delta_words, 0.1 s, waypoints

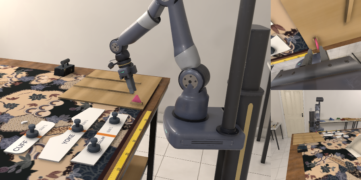R 11 533 1450, 33 94 -10, 27 1 96, 26. Base. Camera 614, 1 35 94, 100 -4 0

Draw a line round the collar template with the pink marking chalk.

R right 2 down 3 away 5 tipright 1 B500501500
